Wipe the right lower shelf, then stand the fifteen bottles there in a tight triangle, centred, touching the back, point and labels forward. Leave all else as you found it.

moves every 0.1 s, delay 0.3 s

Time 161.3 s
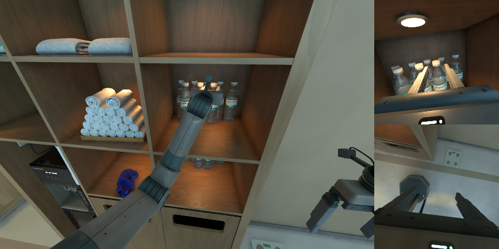C529 R599609298501600500599499489128e652516237 L528543427532500595595500468053e466607327 E506529

L507498525
L505498518
L503498511
L501498507
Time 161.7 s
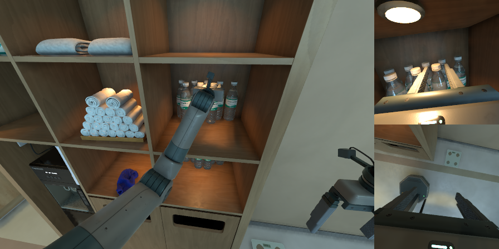C529 R599609298501600500599499489128e652516237 L532542436532500595595500468053e467602329 E506529

hold
hold
L499499500
L499499499500500500473
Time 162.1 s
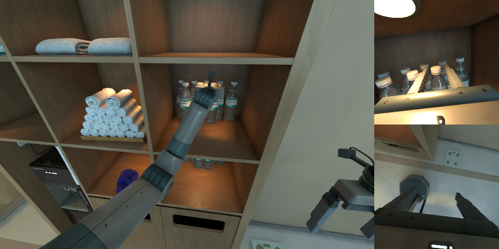C529 R599609298501600500599499489128e652516237 L533542442532500595595500468053e469598330 E506529

hold
hold
hold
L498498498
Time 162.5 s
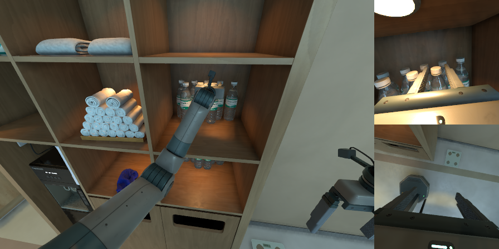C529 R599609298501600500599499489128e652516237 L534542442532500595595500468053e469598330 E506529

L498493497500500500492
L497487494
L495483484500503500500
L493481472501506499500
L490485457501509499500e478515500
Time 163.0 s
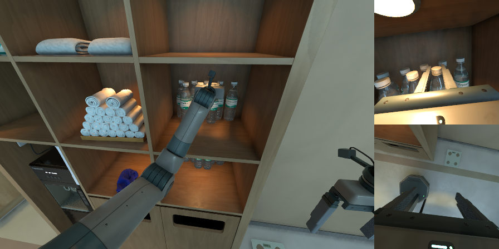C529 R599609298501600500599499489128e652516237 L534542442532501595595500468032e469598330 E506529

L488490446501512499500
L487493442501513500500
L488495445501513500500
L491496455501510500500
